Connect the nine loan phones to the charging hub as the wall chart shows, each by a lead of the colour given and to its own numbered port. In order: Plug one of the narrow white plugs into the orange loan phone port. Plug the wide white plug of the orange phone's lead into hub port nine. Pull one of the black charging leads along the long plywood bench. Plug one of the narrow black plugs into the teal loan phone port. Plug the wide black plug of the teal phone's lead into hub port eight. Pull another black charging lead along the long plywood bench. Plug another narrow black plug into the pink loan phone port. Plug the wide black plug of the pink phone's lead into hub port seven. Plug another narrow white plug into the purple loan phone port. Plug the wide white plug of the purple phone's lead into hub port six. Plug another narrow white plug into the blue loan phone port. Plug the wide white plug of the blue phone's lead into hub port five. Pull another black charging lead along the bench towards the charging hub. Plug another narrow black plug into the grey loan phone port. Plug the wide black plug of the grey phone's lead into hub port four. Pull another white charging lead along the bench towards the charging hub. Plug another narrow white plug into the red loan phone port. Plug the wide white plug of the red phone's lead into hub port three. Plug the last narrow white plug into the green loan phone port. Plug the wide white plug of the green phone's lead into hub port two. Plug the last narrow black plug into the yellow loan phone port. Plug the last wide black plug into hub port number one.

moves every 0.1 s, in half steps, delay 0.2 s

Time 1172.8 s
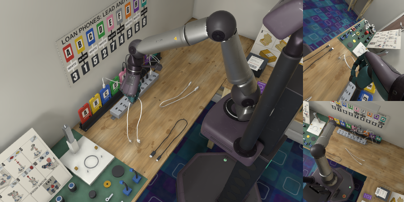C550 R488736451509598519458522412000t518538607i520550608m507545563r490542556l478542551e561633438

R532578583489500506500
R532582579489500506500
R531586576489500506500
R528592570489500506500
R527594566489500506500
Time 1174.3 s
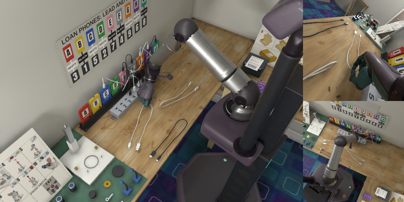C550 R500792486500600501457500410000t518538607i520550608m507545563r490542556l478542551e540665477

hold
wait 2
R502498502498500500500t501512493i502490493m500500501
Rt500504496i500500497m500499505r500499504l501499503
Rt500495499i499510499m500498508r500498508l501497505
Rt500491501i498514500m499499509r500498508l500498504
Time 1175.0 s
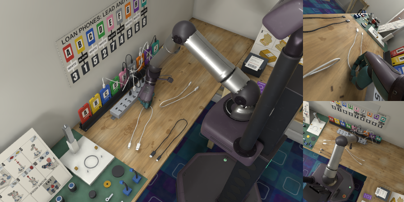C550 R500796487500600501457500410000t518538607i520550608m507545563r490542556l478542551e538669479

Rt500490503i498513502l500499502
Rt500495500i499506501m500501503l500500502
Rm500501502r500500502
Rt500500499
R502496500m500500501l500500502
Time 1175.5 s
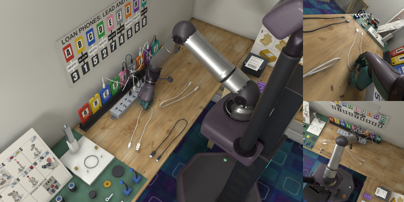C550 R500796487500600500457500410009t518529607i517565608m506543573r490540565l478539556e538669479

R502492500
R502482500
R502470500l501500501
R502454500
R502440500
R502442500
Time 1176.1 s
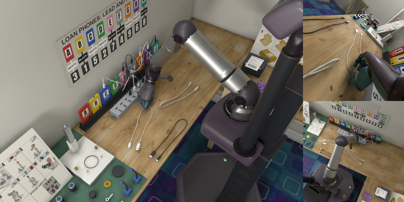C550 R500794487500600500457500410009t518529606i518565608m506544574r490540566l478539559e539667478

hold
R504482499
hold
hold
hold
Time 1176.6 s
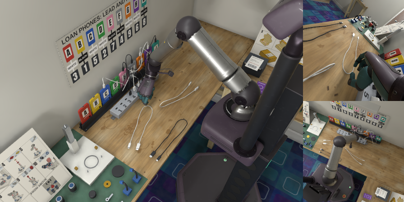C550 R500785487499600500457500410009t518529606i518565608m506544574r490540566l479539559e541661475

R497486486496504503500t500499500i500501500
R490474471491512506500
R482466447484530511500
R474468426478546514500
R466472407477560519500e538464505
R462476397479568518500
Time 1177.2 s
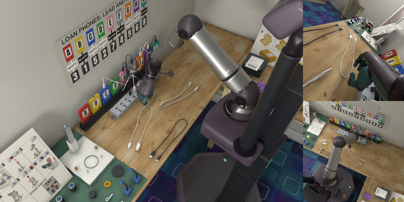C550 R499782483497600496452495413011t518529606i518566608m506544574r490540566l479539559e543659474

R464480395485570515500
R466484399490568512500e526472495
R469490400495566507500e510478476
R471494404498562500500e481478432
R473498403501562494500e458476376
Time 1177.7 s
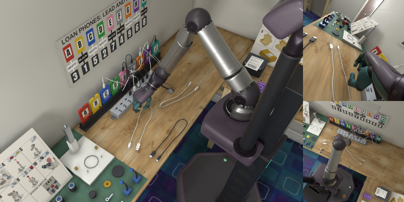C550 R490777463481597488420477444011t518529606i518566608m506544574r490540566l479539559e550651474

R471500404504562489500e451476338
R469502404505564485500e461480316
R468508406504564479500
R470512408503564475500
R471520414501558473500
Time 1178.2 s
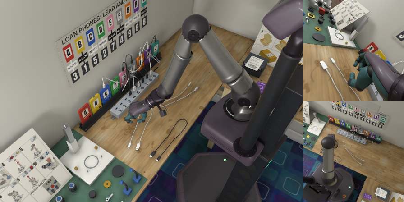C550 R483777444482598497403481484011t518529606i518566608m506544574r490540566l479539559e543647451

R475532425500546478500
R481536445499532484500
R490528467
hold
R499502494500502500500
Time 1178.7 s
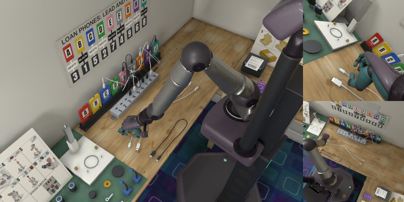C550 R478782428499600501402498520011t518529606i518566608m506544574r490540566l479539559e540650418

hold
hold
R503524504500506500500
R503546504500512500500
R503558504
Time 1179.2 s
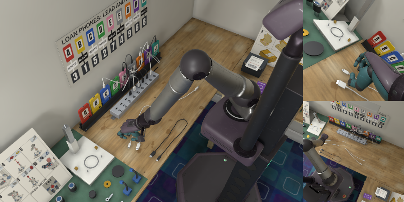C550 R477784426500600501403500523011t518529606i518566608m506544574r490540566l479539559e540652413

R502552502
R502538502
R502526502
R498514502
R494506501
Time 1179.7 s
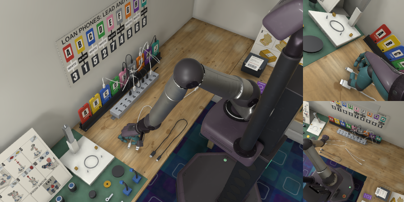C550 R477794426500600501404500529011t518529606i518566608m506544574r490540566l479539559e534660410

R485500505
R475498507
R469498510
R469498510
R477498508
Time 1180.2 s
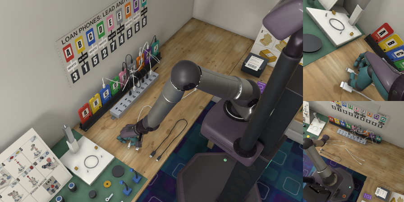C550 R475795427500600501404500529011t518529606i518566608m506544574r490540566l479539559e532662411

hold
R504500501
R512502498
R514506497
R509510496
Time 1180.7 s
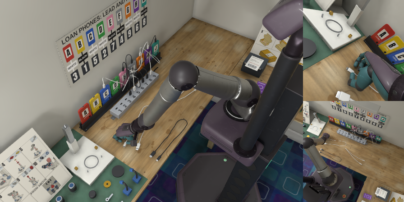C550 R471796428500600501404500528011t518528606i518566608m506544574r490540566l479539559e531663412

hold
hold
hold
Rt500505500i500496501
hold
Ri500496500
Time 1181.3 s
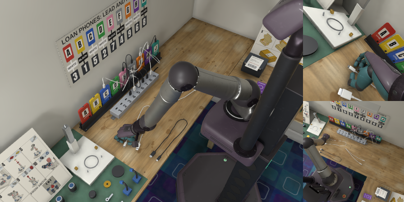C550 R472797428500600501404500529011t518528606i518566607m506544574r490540566l479539559e531664412

Ri501495500
Rt500501500
Rt500501500i501496501
Rt500502500i500498501
Rt500500499i500499499
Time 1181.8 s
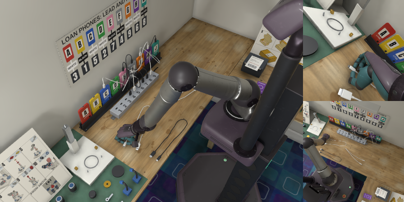C550 R472797428500600501404500529003t518534606i518559607m506544574r490540566l479539559e531664412

Rt500503498i500496498m500500498r500500498l500500498
Rt501506496i501494496m500500497r500500497
Rm500500497l501500497
R502496502t501507497i501493497m500500497r500500497
R502490502m500500497r500500497l501501497
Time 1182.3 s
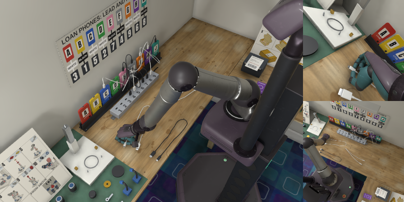C550 R472797428500600501404500529001t518534606i518558607m506544572r490540565l479539558e531664412

R502480502m500500497r500500497
R502470500m500500497r500500497l500500498
R502460500m500500497r500500497l500500498
R502458500
R502466500m500500497r500501498l500501498
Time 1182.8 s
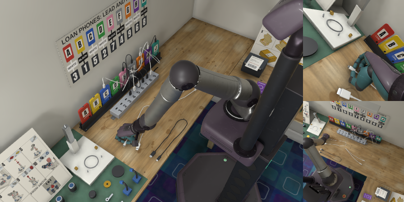C550 R472795428500600501404500529001t518534606i518558607m507544568r491540560l479540554e532662412

hold
hold
Rm500501498r499501499l500501499
hold
hold
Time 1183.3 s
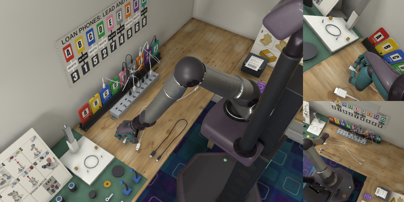C550 R472789428500600501404500529001t518534606i518558607m507544563r490541557l479541552e535658411

R495466505508490498500t501512494i502489494m500500501r500502499
R487436509515476495500t502517490i504484490
R474406513527458493500
R466398515535444489500t502519489i504483489
R461398520541434490500m500500499
R457404522546430493500
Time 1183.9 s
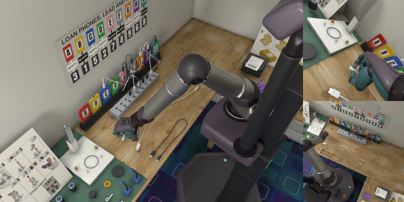C550 R470782429502600508402500518001t518534606i518557607m507545563r490543556l478541551e540653411

R455410523546430497500
R454416523547430501500
R452422524548430505500
R450428526547430509500
R448434526547432513500
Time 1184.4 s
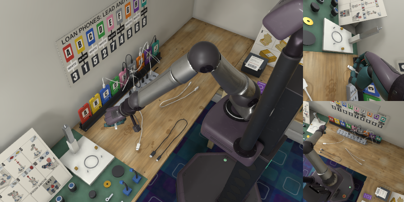C550 R461762434495593538404507472001t518535606i518557608m507545563r490543556l478541551e546645416

R444438529547432520500
R443446531547434524500
R439450534546434528500
R434458537547440534500
R427470543550448539500
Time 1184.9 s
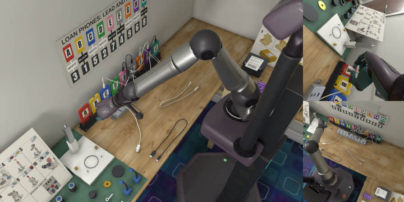C550 R448749441464574557427515433001t518535606i518557608m507545563r490543556l478541551e548642427

R413490547553460545500
R406510551554470547500
R412530550546480540500
R425542545534486530500
R444546537520492519500
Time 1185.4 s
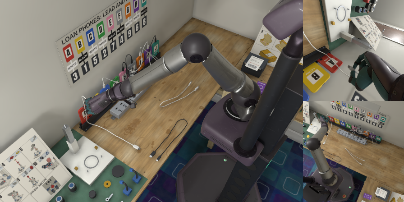C550 R431743450429538558448526419001t518535606i518557608m507545563r490543556l478541551e540649426

R462542526510496510500
R479530516
hold
hold
hold
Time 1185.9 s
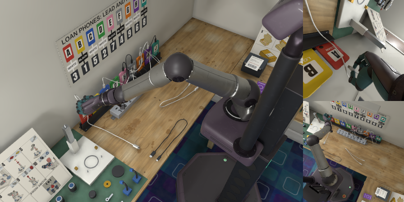C550 R418751457421519558449532420001t518535606i518557608m507545563r490543556l478541551e528665423

hold
hold
hold
hold
hold
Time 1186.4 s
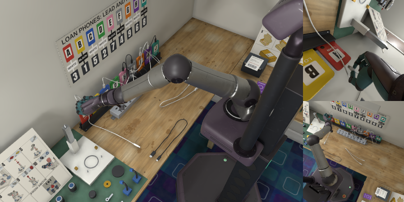C550 R418751457421519558449532420001t518535606i518557608m507545563r490543556l478541551e527666423

hold
R502500500
R502502502500502500500
R502506502
R502510502
R502510500
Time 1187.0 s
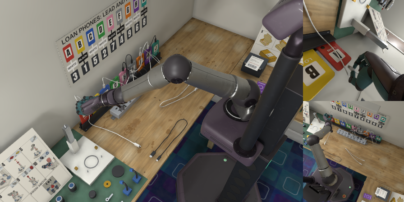C550 R418752457421519559448532420001t518535606i518557608m507545563r490543556l478541551e527666423

R502510500
hold
hold
hold
R504502501
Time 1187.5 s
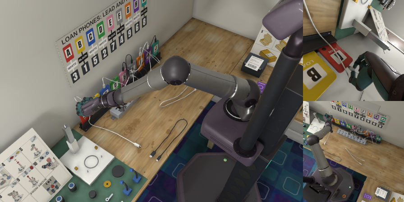C550 R418754457421519559448532421001t517535606i518557608m507545563r490543556l478541551e526667422

hold
R504502501
R506502501500498508500
R510504500501494524500
R512504500497492537500e478540502
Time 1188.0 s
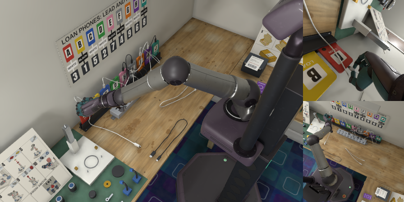C550 R418754457421519559448532421001t517535606i518558608m507545563r490543556l478541551e526667422

R513504502492496542500
R513502506484502542500t503518490i504482488
R512504508475506539500
R512504508468502537500
R512506508466492533500
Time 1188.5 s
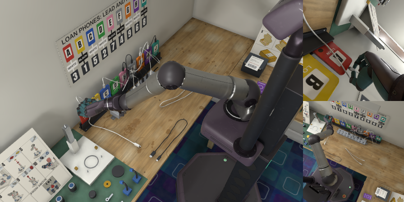C550 R419753457417502556444514418001t516535606i518558608m507545563r490543556l478541551e523674423

R510506508468484526500
R510508508471478520500
R507508507482484514500
R507510503493496507500
R504510497506510501500
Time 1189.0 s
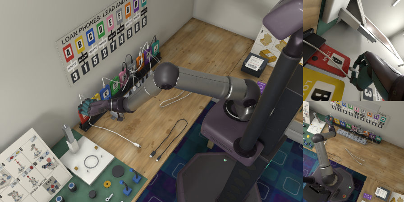C550 R420753458414498551450485415001t515535606i518558609m507545563r490543556l478541551e519681430

R503512495517520495500
R503510493517516493500t506517490i504482486
R504508497511504494500
R504508501503494495500
R504508501499492496500
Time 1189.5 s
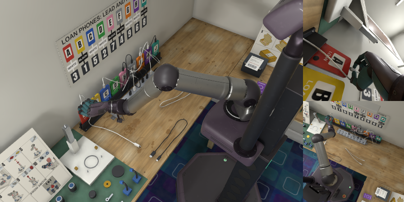C550 R420754458417495556445489417000t514536606i519558608m507545563r490543556l478541551e519682429

hold
hold
hold
hold
Rt507517491
hold
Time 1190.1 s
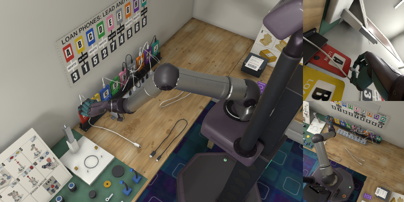C550 R420754458415496553448490415000t514536606i519558608m507545563r490543556l478541551e519681429

R504506499502502500500
R502506498504506497500
R502506498505504495500
R501506496507496495500
R502506498507488495500
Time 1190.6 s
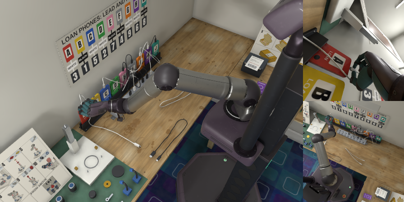C550 R420754458416496554447492416001t515536606i519558608m507545563r490543556l478541551e519681429

R502506498506482497500
hold
R502508500500498500500
R504508499498512500500t508518490
R504508499496524501500
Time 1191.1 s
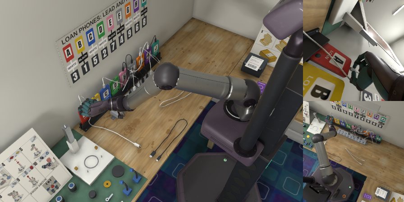C550 R419754457412496548453496412001t515535606i519557608m507545563r490543556l478541551e519681429

R506510499496520501500
R506510499496504503500
R506510501496494503500
R506510501496492501500
hold
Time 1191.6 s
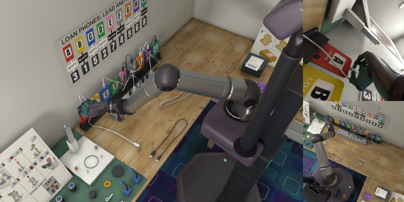C550 R420754458417496555445494417001t516535607i519557608m507545563r490543556l478541551e519681427

hold
Rt504519488i504482488
hold
hold
R504508497502504498500
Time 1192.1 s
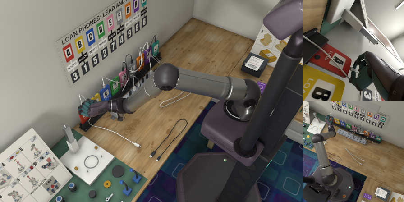C550 R420754458415496553448492415001t515535606i518558608m507545563r490543556l478541551e519681429

R503506495506506497500
R503506495507500495500
R503506495507492495500
R503506495506484497500
R504506497504482497500
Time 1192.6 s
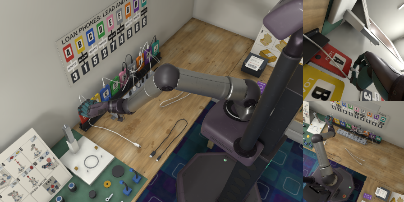C550 R420755457416496554447495416001t514535606i518558609m507545563r490543556l478541551e519681428

R504506497502492500500
R504508497500506500500
R504508497496518501500
R504508497494522501500
R506508499494512503500
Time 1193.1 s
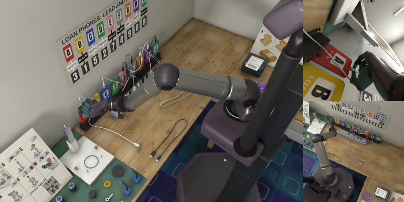C550 R420755457413496550450497413001t514535606i518558609m507545563r490543556l478541551e519681429

R506510501494498503500
hold
R506510501498494500500
hold
hold
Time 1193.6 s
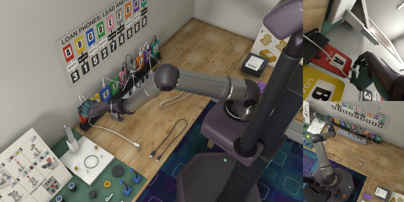C550 R420755458416496553447493415001t514536606i518558609m507545563r490543556l478541551e519681428

hold
R504504497500500500500t504514492i503485491
R501498496t501505498i501495498
R501496496t500499500i500501500
R502494498500500498500t500496501i499504500
R500484500493502487500t500494501i499506500
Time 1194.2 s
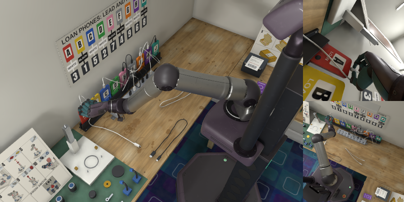C550 R420755457415496553447494415001t514535606i519558609m507545563r490543556l478541551e519681428

R496474503485506472500t502494500i499507499m500499505r500499502l500500503
R495466505478508461500t503498499i500504499m500498507r500498506l500499503
R497468505478508457500i500501499m500499509r500499504l501498506
R499478504483506467500t502501500m500500506l500498504
Rm500501504r500500502l500500503
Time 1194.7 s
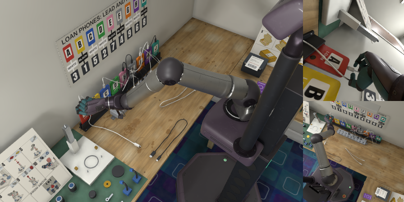C550 R419752458417513555444495417010t516529607i518565608m507543568r490541560l478541554e522674428

R502494502l500500502
Rm500500502r500500502
Rr500500502
Rr500500502l500500501
R502498502498500500500t500505500i500495500r500499503
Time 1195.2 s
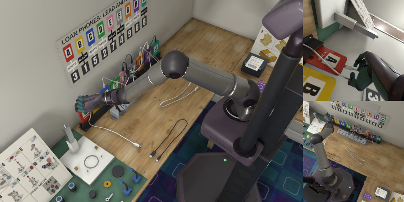C550 R418751458421525555442497419009t517530607i518565608m507543574r490541564l478539558e526667430

R500496502494500503500
R500496502491500506500i500495500
R500496502489500508500i500495500
R502498500489500508500i500495500
R502498500491500508500t500497500i500495500
R504500501491500508500i501495500
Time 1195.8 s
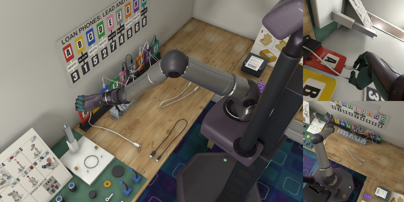C550 R418750458420525554442491419001t517535607i518558608m507543574r490540566l478539559e525667431

R509500506491500508500t500500499i500499499
R510502508491500506500t501505498i501497498m500500498r500500498l501500499
R509504506t501505500i501495499m499500500r499500500l501500501
R505506505t500504501i500496500
R505508503t500503501i500496500r500500501
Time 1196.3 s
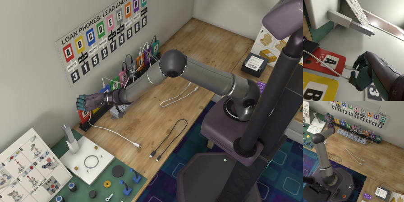C550 R419751459419525553443484420000t518536606i519553607m507543573r490540565l479539559e524668433

R504512501t500504500i500496498
R502514498t501505500
R501516496t501505499
R504518497t501505499
R506520499t502506499i501495498
